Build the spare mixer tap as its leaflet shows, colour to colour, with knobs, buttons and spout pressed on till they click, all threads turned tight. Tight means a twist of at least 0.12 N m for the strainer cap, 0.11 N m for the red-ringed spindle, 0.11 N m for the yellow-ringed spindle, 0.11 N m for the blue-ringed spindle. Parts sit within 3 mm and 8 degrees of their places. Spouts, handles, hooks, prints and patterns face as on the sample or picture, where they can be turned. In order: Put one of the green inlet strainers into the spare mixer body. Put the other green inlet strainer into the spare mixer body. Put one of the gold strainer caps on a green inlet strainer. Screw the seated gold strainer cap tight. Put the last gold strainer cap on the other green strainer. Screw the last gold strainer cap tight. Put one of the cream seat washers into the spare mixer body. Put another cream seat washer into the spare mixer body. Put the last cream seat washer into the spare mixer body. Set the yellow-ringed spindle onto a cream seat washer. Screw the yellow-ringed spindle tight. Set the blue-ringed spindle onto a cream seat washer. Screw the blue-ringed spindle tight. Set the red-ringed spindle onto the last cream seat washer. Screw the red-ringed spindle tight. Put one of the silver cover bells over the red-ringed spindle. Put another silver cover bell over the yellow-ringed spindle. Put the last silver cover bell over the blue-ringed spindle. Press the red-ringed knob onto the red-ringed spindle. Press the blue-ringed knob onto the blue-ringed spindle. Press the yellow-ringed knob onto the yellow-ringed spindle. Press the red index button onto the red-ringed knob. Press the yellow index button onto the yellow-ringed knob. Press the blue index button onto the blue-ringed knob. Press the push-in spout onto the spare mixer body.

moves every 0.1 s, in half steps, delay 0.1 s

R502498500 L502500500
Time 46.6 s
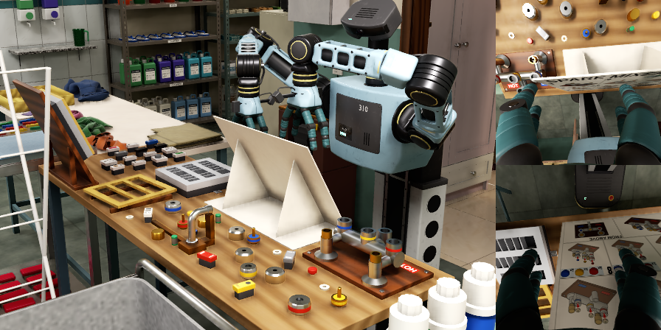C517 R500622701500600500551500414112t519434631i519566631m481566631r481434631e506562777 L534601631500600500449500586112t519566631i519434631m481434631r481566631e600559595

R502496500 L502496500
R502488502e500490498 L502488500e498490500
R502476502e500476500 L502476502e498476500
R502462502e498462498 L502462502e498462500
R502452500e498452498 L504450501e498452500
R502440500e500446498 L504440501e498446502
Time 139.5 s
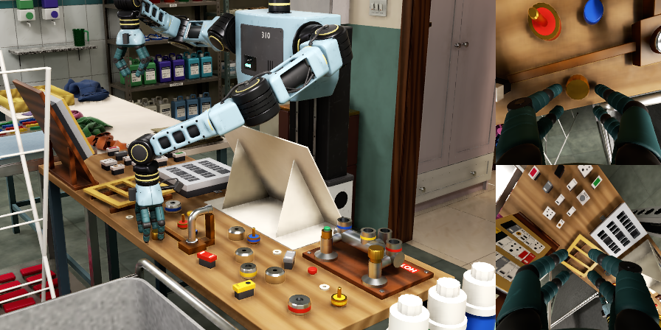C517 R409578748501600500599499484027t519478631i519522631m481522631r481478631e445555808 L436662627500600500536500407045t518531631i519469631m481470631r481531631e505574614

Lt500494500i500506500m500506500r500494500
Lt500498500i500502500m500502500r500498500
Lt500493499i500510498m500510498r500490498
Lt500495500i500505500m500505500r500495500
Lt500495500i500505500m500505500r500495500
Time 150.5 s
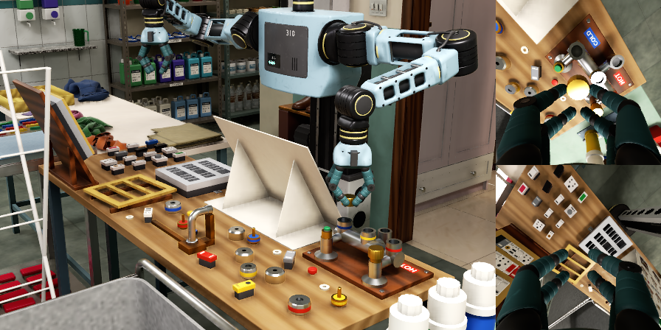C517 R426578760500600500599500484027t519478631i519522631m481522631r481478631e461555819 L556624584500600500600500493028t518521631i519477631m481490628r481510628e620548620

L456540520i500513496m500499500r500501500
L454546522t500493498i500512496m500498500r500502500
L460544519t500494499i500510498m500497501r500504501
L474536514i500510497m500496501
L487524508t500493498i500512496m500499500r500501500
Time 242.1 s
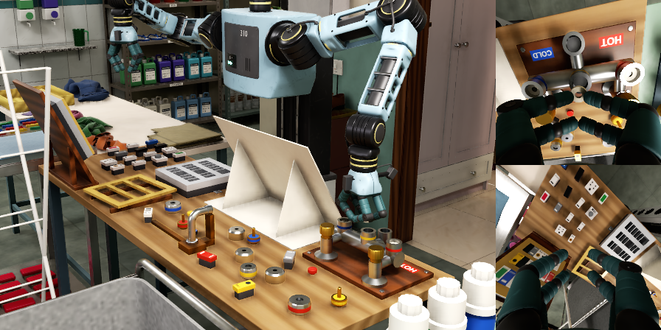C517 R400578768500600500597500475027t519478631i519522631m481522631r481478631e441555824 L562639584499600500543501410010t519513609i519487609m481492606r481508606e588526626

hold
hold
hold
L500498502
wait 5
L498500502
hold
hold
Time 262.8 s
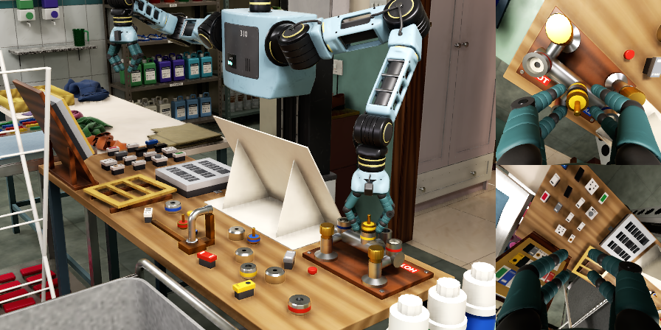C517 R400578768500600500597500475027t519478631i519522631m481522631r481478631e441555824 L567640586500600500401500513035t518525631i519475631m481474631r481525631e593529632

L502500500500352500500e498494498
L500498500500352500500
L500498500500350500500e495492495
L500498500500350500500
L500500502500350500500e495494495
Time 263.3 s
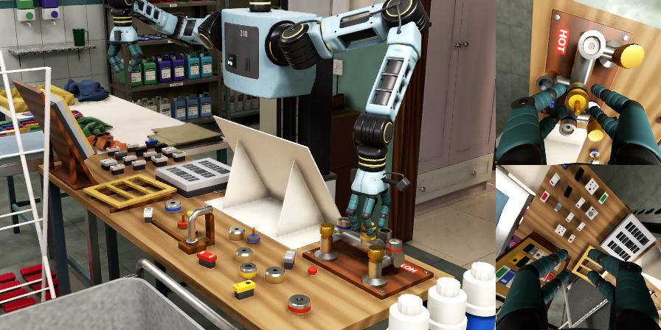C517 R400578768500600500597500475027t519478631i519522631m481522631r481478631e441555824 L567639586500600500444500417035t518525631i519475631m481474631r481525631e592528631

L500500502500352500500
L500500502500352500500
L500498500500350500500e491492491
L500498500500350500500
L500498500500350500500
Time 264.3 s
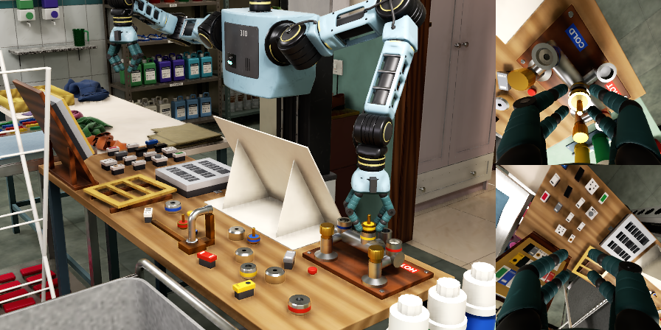C517 R400578768500600500597500475027t519478631i519522631m481522631r481478631e441555824 L567639586500600500600500507028t518522630i519478631m481479631r481522631e588523627

L500498502500400500500t500494500i500506500m500505500r500494500
L500500502500448500500t500496499i500506499m500506499r500494499
L500500502t500496500i500503500m500503500r500497500
Lt500496501i500503501m500504501
Lt500497501i500503501m500503501r500502501
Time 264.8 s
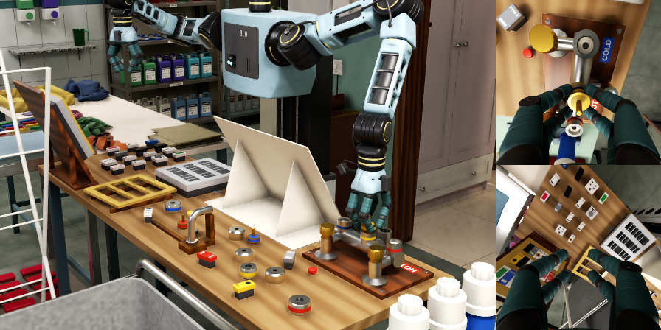C517 R400578768500600500597500475027t519478631i519522631m481522631r481478631e441555824 L567639586500600500574500567015t518516630i519485630m481485630r481515630e586522626

Lt500501500m500504500
L500500500t500498499i500501500m500502499r500499500
Lt500493497i500507497m500509496r500491497
Lt500490496i500511495m500513494r500487495
L500500500500508502500m500512495
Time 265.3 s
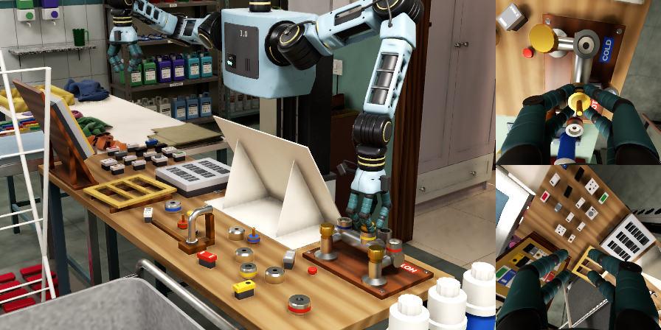C517 R400578768500600500597500475027t519478631i519522631m481522631r481478631e441555824 L567639586500600500574500567008t518513631i519489630m481487631r481515631e586522626

L500498500500550500500
L500498500500598500500t500493498
L500498500500632500500r500489496e514512512
L500498500500646500500t500492497i500511495m500513494r500488495
L500498500500648500500t500491496i500512494m500514493r500486494e516516514
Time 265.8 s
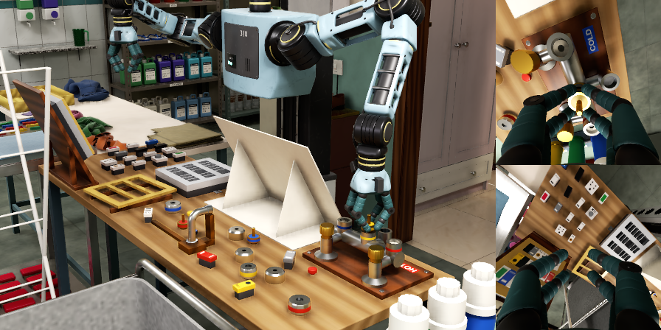C517 R400578768500600500597500475027t519478631i519522631m481522631r481478631e441555824 L567639586500600500598500517006t519512630i519490630m481489630r481513630e587523627

L500498500500650500500t499490496i500513494m500515493r500485494
L500498500500648500500e514514512
L500498500500650500500
L500498500498650500500
L500498498498650500500e507510507
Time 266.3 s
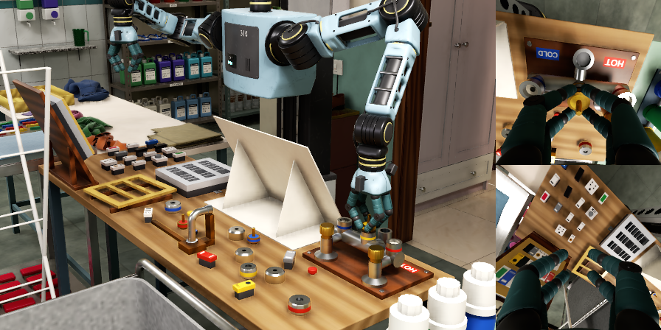C517 R400578768500600500597500475027t519478631i519522631m481522631r481478631e441555824 L568639586500600500559500419004t519510630i519490630m481490630r481512630e590526629

L498498498500650500500
L498498498500648500500e509512509
L498498498500648500500
L498498500498648500500e509510511
L498498500498650500500
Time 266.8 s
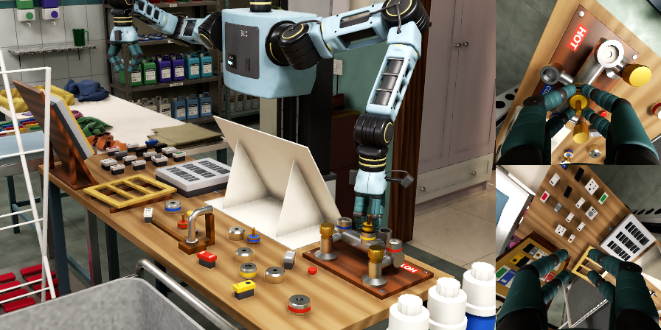C517 R400578768500600500597500475027t519478631i519522631m481522631r481478631e441555824 L568640586500600500464500407004t519510630i519489630m481489630r481511630e591528631

L498498500500650500500e507508509
L498498500500650500500
L498498500500650500500
L498498500500650500500e505506505
L498498500500650500500
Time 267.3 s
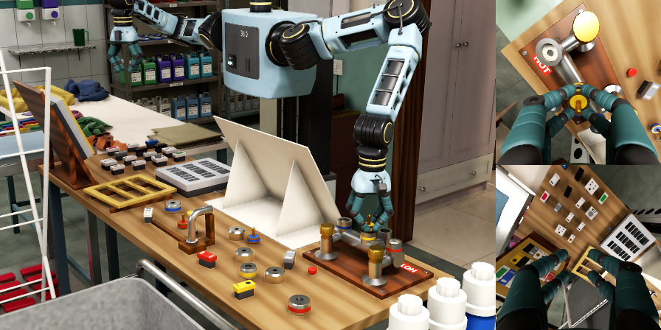C517 R400578768500600500597500475027t519478631i519522631m481522631r481478631e441555824 L568640586500600500400500503004t519510630i519489630m481489630r481511630e592529632

L498498500500650500500e507508507
L498498500500648502500
L498498500500648502500e505508505
L498498500500648500500
L498498500500650500500e505506505
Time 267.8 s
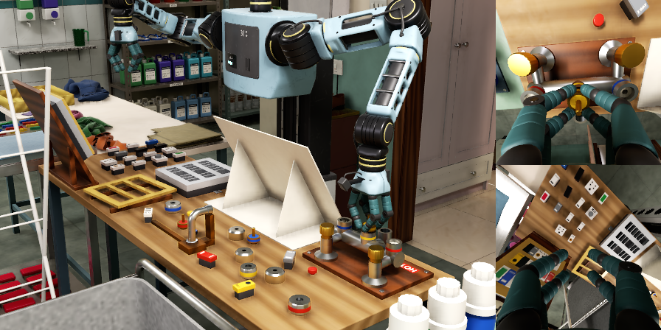C517 R400578768500600500597500475027t519478631i519522631m481522631r481478631e441555824 L568640586500600500458500591004t519510630i519490630m481490630r481511630e593530633

L498498500500642500500r500487494
L498498500500600500500t500497498i500507496m500508496r500493496
L498498500500552500500t500507500i500495500m500495500r500504500
Lt499514501i500486501m500486501r500512501
Lt499514501i500485501m500485501r500513501
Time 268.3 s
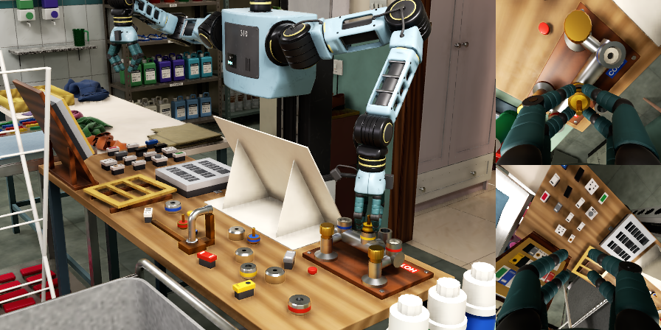C517 R400578768500600500597500475027t519478631i519522631m481522631r481478631e441555824 L568640586500600500534500594009t519513630i519488629m481488630r481514630e594531633

Lt499512501i500487501m500486501r500513501
L500500502500500500500t500504501i500494501m500494501r500507501
Lr500502500
Lt500499500m500501500
Li500501500m500501500r500499500
hold
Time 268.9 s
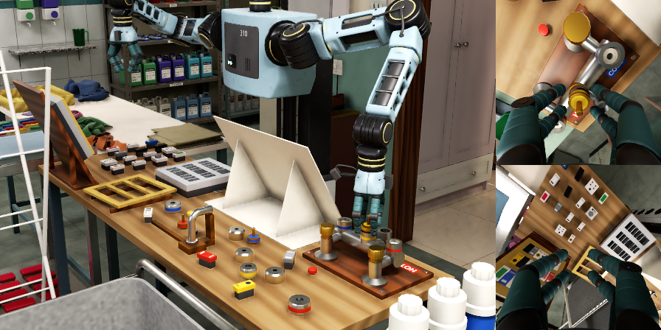C517 R400578768500600500597500475027t519478631i519522631m481522631r481478631e441555824 L567640586500600500535500594035t518525631i519474631m481475631r481526631e594531633

hold
L500498502500450500500e500504500
L500498502500400500500
L500498502500362500500e500498502
L502500500500354500500
L502500500500352500500
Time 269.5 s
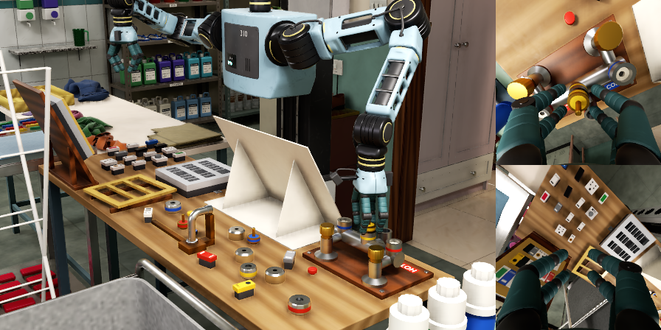C517 R400578768500600500597500475027t519478631i519522631m481522631r481478631e441555824 L567639586500600500479500598034t518525631i519475631m481475631r481525631e594531633

L502500500500352500500e498496496
L500498500500350500500
L500498502500350500500e500496502
L500500502500350500500
L500500502498352500500e498496498
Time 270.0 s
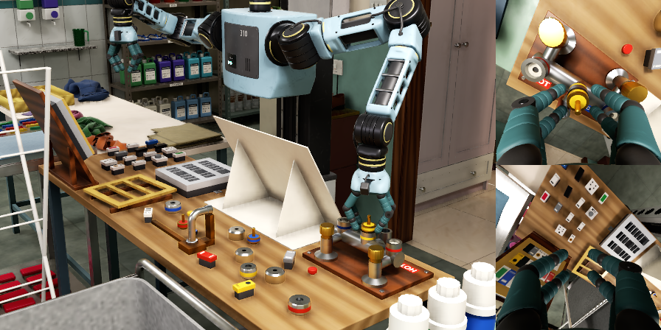C517 R400578768500600500597500475027t519478631i519522631m481522631r481478631e441555824 L567639586500600500406500535034t518525631i519475631m481475631r481525631e593530632

L500500500500352500500
L500498500500352500500e496494497
L500498500500350500500
L500498500500350500500e493494493
L500500500500350500500
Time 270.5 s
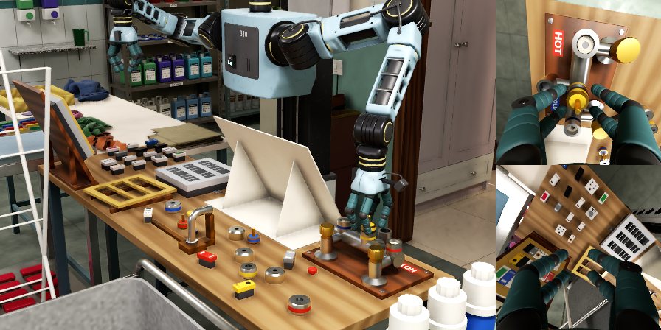C517 R400578768500600500597500475027t519478631i519522631m481522631r481478631e441555824 L567639586500600500427500431034t518525631i519475631m481475631r481525631e592528632

L500500502500352500500e495496495
L500500502500352500500
L500500502500352500500
L500500500500350500500e493492493
L500500500500350500500
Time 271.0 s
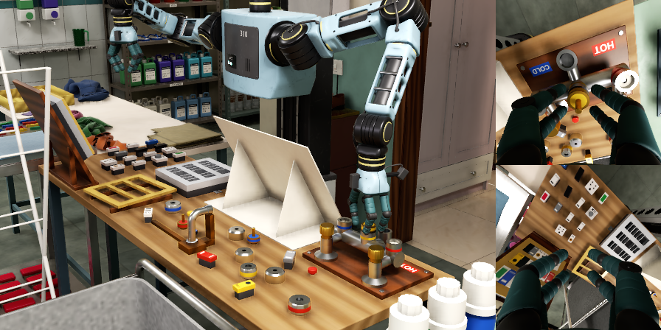C517 R400578768500600500597500475027t519478631i519522631m481522631r481478631e441555824 L567639586500600500540500408034t518525631i519475631m481475631r481525631e590526630

L500498500500350500500
L500498500500350502500t500496500i500504500m500504500r500496500e491490491
L502498502500352502500t500496499i500506499m500506499r500494499
L500500500500352502500t500496500i500503500m500504500r500496500e491492491
L502500502500352500500t500496499i500506498m500506498r500494498
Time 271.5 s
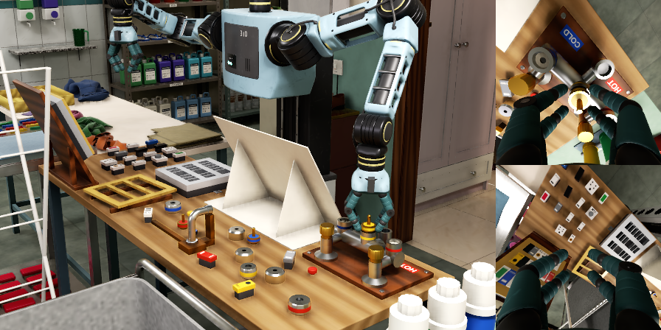C517 R400578768500600500597500475027t519478631i519522631m481522631r481478631e441555824 L567639586500600500599500485029t518523631i519477631m481477631r481523631e588524628

L500500500500358500500t500497500i500504500m500504500r500496500e489490489
L500500502500400500500t500494500i500505500m500505500r500495500
L500500500500448500500t500497499i500504499m500505499r500495499
Lt500497501i500502501m500503501r500498501
Lt500497501i500503501m500504501r500497501
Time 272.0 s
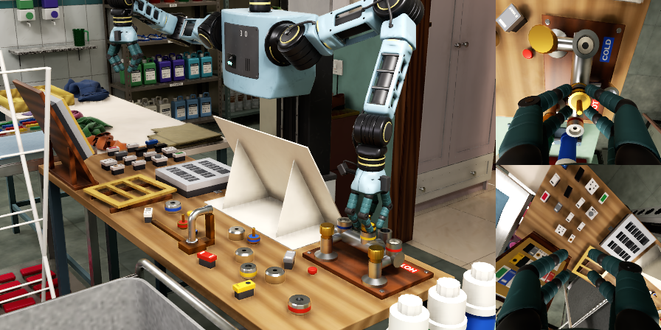C517 R400578768500600500597500475027t519478631i519522631m481522631r481478631e441555824 L567639586500600500575500566017t518517630i519483630m481484630r481517630e586522626

Lm500503501r500502501
Lt500501500i500504500m500504500
Lt500497499i500503499m500504499r500496499
Lt500492497i500509496m500511496r500488496
Lt500487495i500515493m500517492r500481493
L500498502500508500500t500488495i500515493m500517492r500482492
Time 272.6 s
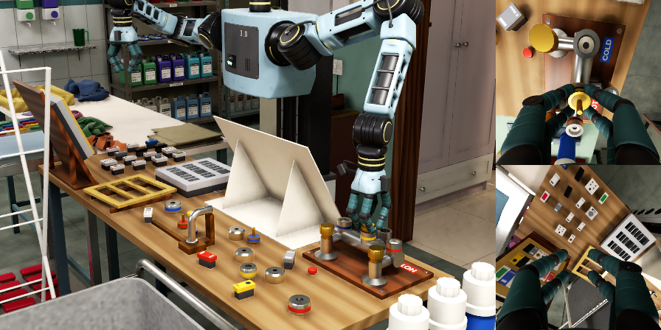C517 R400578768500600500597500475027t519478631i519522631m481522631r481478631e441555824 L567639586500600500574500567010t518514631i519488630m481488631r481515631e586522626

L500498500500548500500t500489495i500515493m500516492
L500498500500596500500t500490496r500484493
L500498500500632500500e516512514
L500498500500646500500
L500498500500650500500
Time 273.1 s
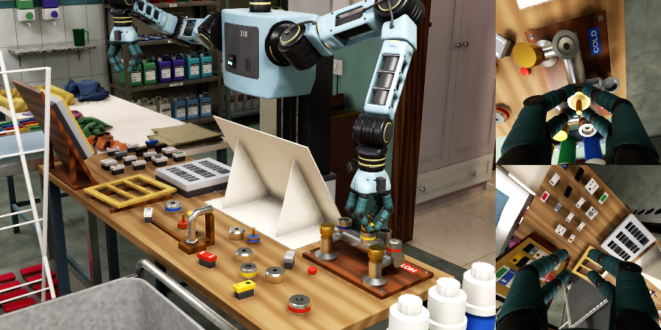C517 R400578768500600500597500475027t519478631i519522631m481522631r481478631e441555824 L567640586500600500596500528005t519511630i519490630m481490630r481512630e587523627

L500498500500650500500e514512514
L500498500500650500500
L500498500500648500500
L500498500500650500500e509510511
L500498500500650500500
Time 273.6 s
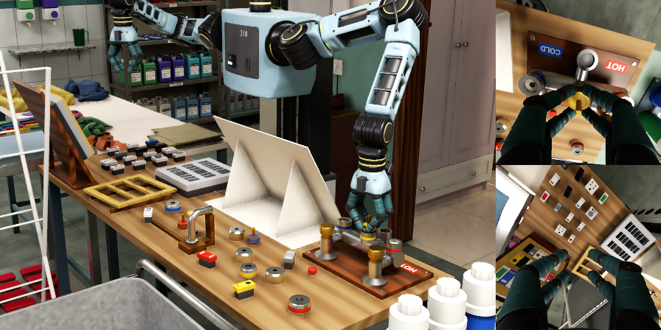C517 R400578768500600500597500475027t519478631i519522631m481522631r481478631e441555824 L568640586500600500568500426005t519511630i519490630m481490630r481511630e590526629

L500498500500650500500
L498498498500648500500e509510509
L498498498498648500500
L498498498498650500500
L498498500500650500500e507506507
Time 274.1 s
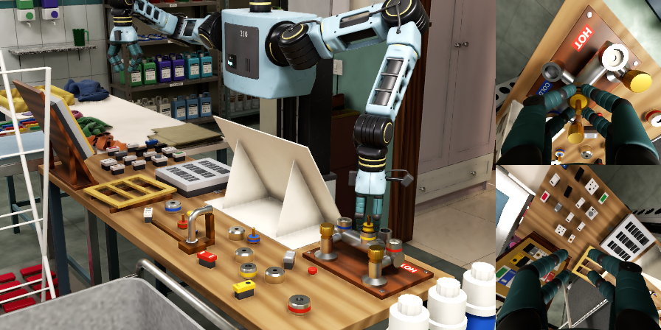C517 R400578768500600500597500475027t519478631i519522631m481522631r481478631e441555824 L568640586500600500464500407005t519510630i519489630m481490630r481511630e592528631

L498498500500650500500
L498498498500648500500e507510507
L498498500500650500500
L498498500500650500500e505508505
L498498500500650500500
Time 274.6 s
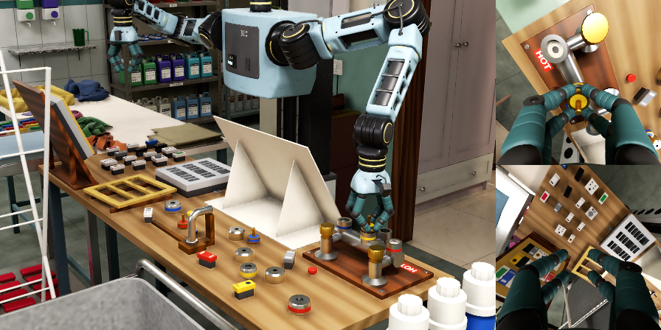C517 R400578768500600500597500475027t519478631i519522631m481522631r481478631e441555824 L568640586500600500402500481005t519510630i519489630m481490630r481511630e593529632

L498498500500648502500e507508509
L498498500500648502500
L498498500500650500500
L498498500500650500500e502504504
L498498500500650500500
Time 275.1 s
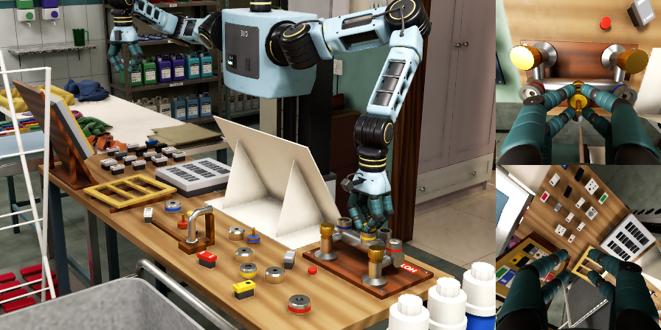C517 R400578768500600500597500475027t519478631i519522631m481522631r481478631e441555824 L568640586500600500439500579005t519510630i519489630m481490630r481511630e593530633

L498498500500640500500m500515493e505508505
L498498500500600500500t499497498i500508496m500508496r500492496
L498498500500552500500t499507501i500495500m500495500r500504500
Lt499514501i500487501m500486501r500513501
Lt500514501i500485501m500484501r500514501
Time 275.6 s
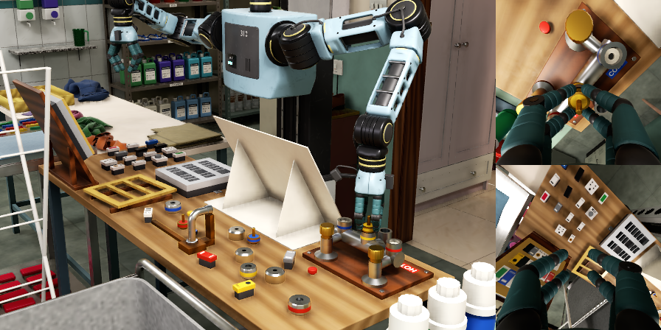C517 R400578768500600500597500475027t519478631i519522631m481522631r481478631e441555824 L568640586500600500533500594007t519512630i519489630m481489630r481512630e594531634

L498498502t500512501i500486502m500484501r500514501
Lt500504500i500494500m500493500r500507500
Li500498500m500498500r500502500
Lt500499500m500501500r500499500
Lt500499500
Lm500501500
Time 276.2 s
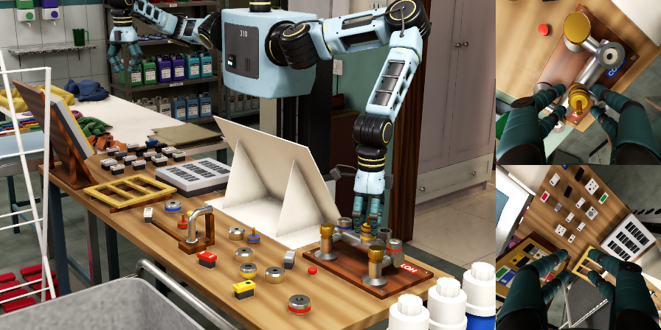C517 R400578768500600500597500475027t519478631i519522631m481522631r481478631e441555824 L567640586500600500534500594035t519526631i519475631m481474631r481526631e594531634

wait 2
L500498500500452500500
L500498500500402500500e500498500
L500500500500362500500
L502500502500352500500
L502500502500352500500e498496498
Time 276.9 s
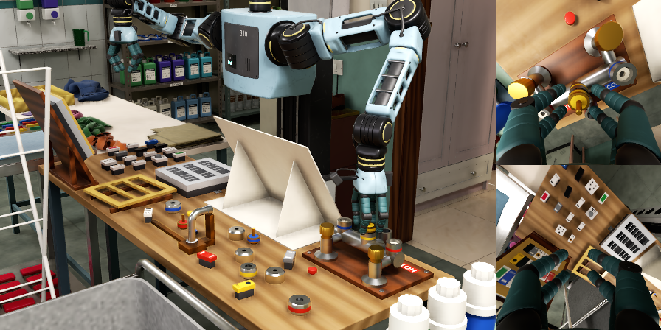C517 R400578768500600500597500475027t519478631i519522631m481522631r481478631e441555824 L567640586500600500479500598035t519525631i519475631m481475631r481525631e594531633

L502498502500352500500
L500498500500352500500e500498500
L500498500500350500500
L500500500498350500500e498496498
L500500502498350500500
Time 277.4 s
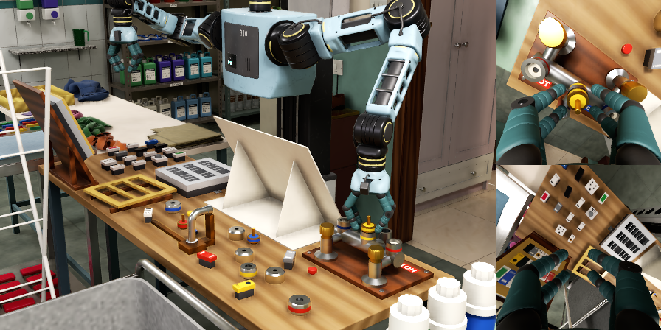C517 R400578768500600500597500475027t519478631i519522631m481522631r481478631e441555824 L567639586500600500403500524035t519525631i519475631m481475631r481525631e593530633

L500500502500352500500e498496498
L500498502500352500500
L500500500500352500500e495496495
L500500500500350500500
L500500500500350500500e495494495
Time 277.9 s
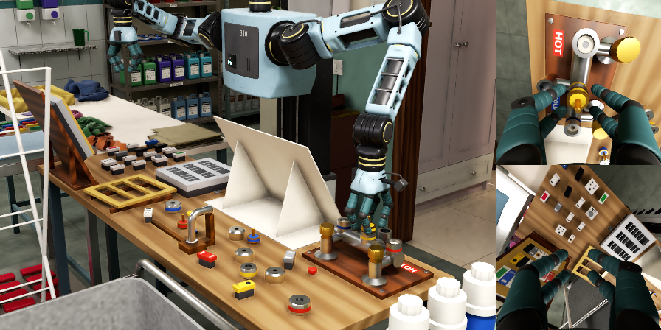C517 R400578768500600500597500475027t519478631i519522631m481522631r481478631e441555824 L567639586500600500427500432035t519525631i519475631m481475631r481525631e592528632

L500498500500350500500
L500498502500350500500e495492495
L500500502500352500500
L500500500500352500500
L502500500500352500500e493492493
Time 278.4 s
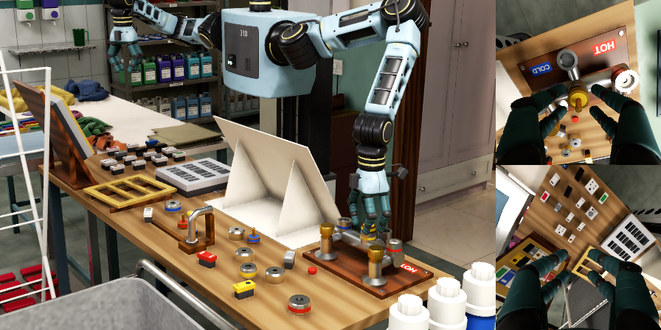C517 R400578768500600500597500475027t519478631i519522631m481522631r481478631e441555824 L567639586500600500540500408035t519525631i519475631m481475631r481525631e591527630

L500498500500350500500
L500498500500350502500t500496500i500504500m500504500r500496500
L500500502500350502500t500496499i500506499m500506499r500494499e491490493
L502500502500352500500t500496500i500504500m500504500r500496500
L500500500500352500500t500495499i500508498m500508498r500491498e489490489
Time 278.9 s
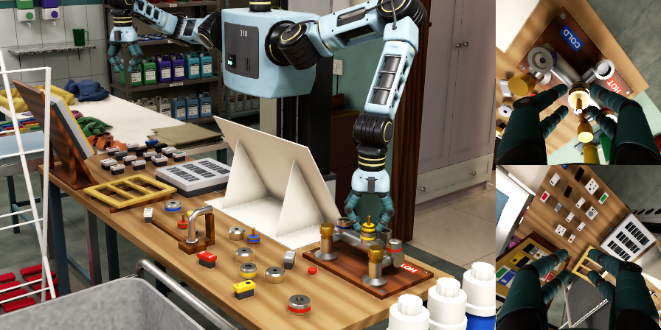C517 R400578768500600500597500475027t519478631i519522631m481522631r481478631e441555824 L567639586500600500600500496028t519522630i519478631m481478631r481522631e589524628

L500498500500360500500t500497501i500503501m500504501r500496501
L500500500500400500500t500494500i500505500m500505500r500495500
L500500502500448500500t500496499i500507498m500507498r500493498
Lt500496500i500503500m500504500r500496500
Lt500496501i500503501m500504501r500501501
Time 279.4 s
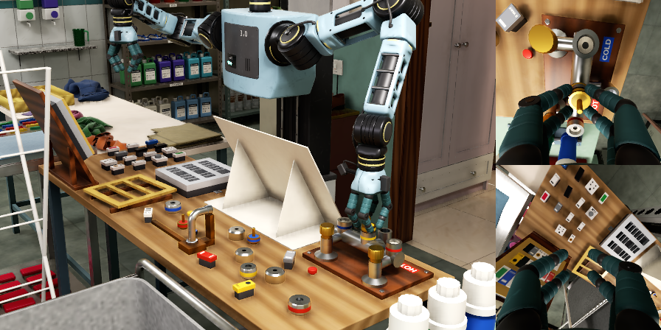C517 R400578768500600500597500475027t519478631i519522631m481522631r481478631e441555824 L567639586500600500574500567014t519516630i519485630m481485630r481515630e586522626

Lt500497501m500497501r500502501
Lt500496500i500503501
L500500500t500497498i500503498m500505498r500495498
Lt500491496i500512494m500516494r500485494
Lt500489495i500515492m500520492r500481492
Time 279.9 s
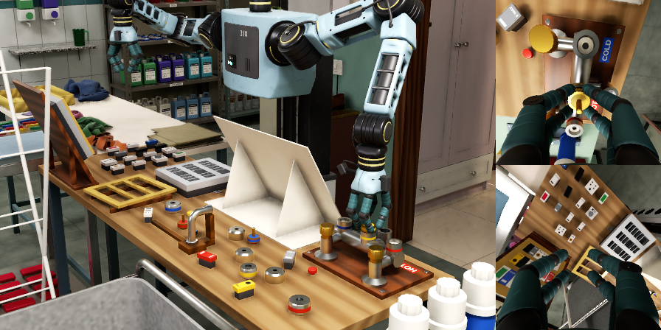C517 R400578768500600500597500475027t519478631i519522631m481522631r481478631e441555824 L567639586500600500574500567008t519513631i519488630m481486630r481515631e586522626

L500498500500506500500m500517493
L500498500500546500500i500513494e509506509
L500498500500590500500
L500498500500624500500
L500498500500636500500t499490495i500515493m500516492r500482492e514512512
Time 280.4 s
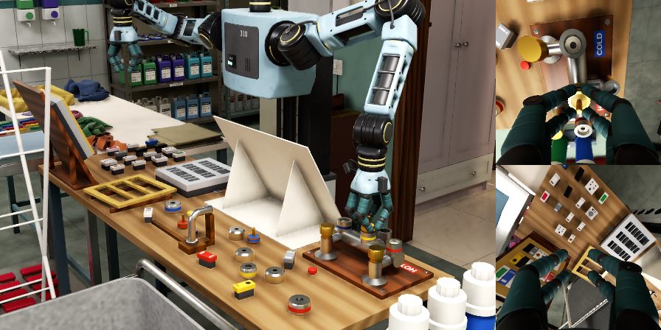C517 R400578768500600500597500475027t519478631i519522631m481522631r481478631e441555824 L567639586500600500592500540004t519511630i519490629m481490630r481512630e587523627

L500498500500638500500t499488495i500517492m500518491r500480491
L500498500500638500500t499487494i500519490m500521489r500478489
L500498500500638500500e512510513
L500498500500638500500
L500498500500640500500m500520489
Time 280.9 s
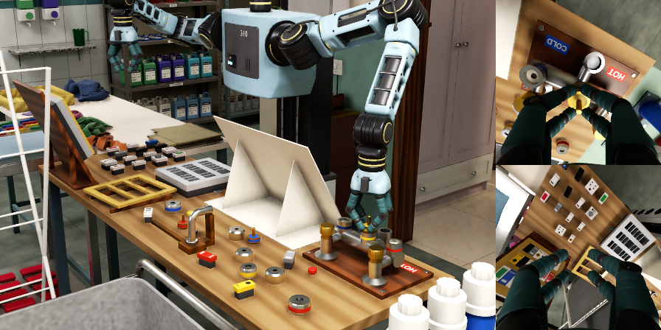C517 R400578768500600500597500475027t519478631i519522631m481522631r481478631e441555824 L568640586500600500582500442003t519510629i519490629m481491630r481511630e589525629

L500498498500640500500e509510509
L500498498500640500500
L498498498500638500500
L498498498500638500500e507508507
L498498498500638500500
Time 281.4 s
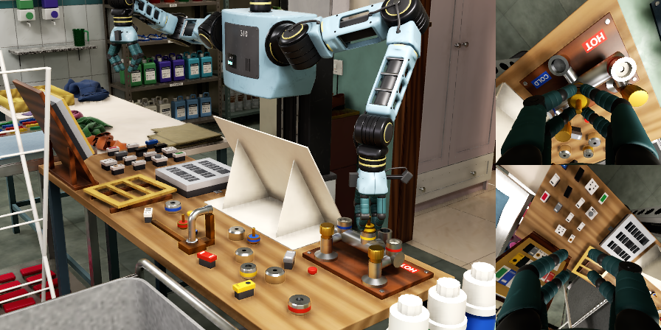C517 R400578768500600500597500475027t519478631i519522631m481522631r481478631e441555824 L568640586500600500492500400003t519509629i519490629m481491630r481511630e591527630

L498498498498640500500
L498498500498640500500e507508509
L498498498500640500500
L498498498500638500500
L498498500500638500500e505506505
